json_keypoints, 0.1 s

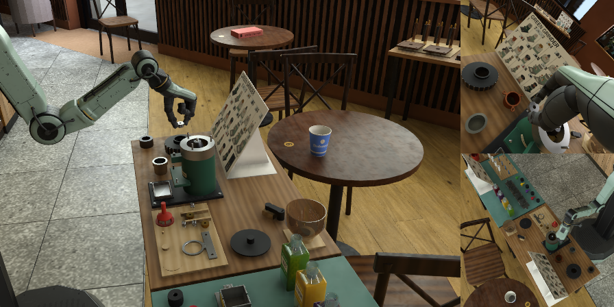R 622 85 1029, -2 -1 -100, 93 36 -2, 9, tips 20 36 148, 21 76 150, 8 54 76, -13 51 67. Base. Camera 446 -1311 1680, 21 85 -49, 97 -25 -1
{"arm": {"points": [624.1, 86.1, 1149.3, 608.4, 79.8, 1029.6, 635.7, 90.4, 1029.1], "thumb": [19.6, 36.4, 148.2], "index": [21.5, 75.6, 150.0], "middle": [8.1, 54.0, 75.5], "ring": [-13.4, 51.2, 67.0]}, "base": [0.0, 0.0, 0.000]}

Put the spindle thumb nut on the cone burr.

{"arm": {"points": [650.7, 33.1, 1162.4, 639.5, 28.6, 1042.6, 658.2, 35.6, 1042.3], "thumb": [21.5, 53.0, 143.2], "index": [23.2, 60.4, 145.0], "middle": [8.1, 54.0, 75.4], "ring": [-13.3, 51.0, 67.4]}}
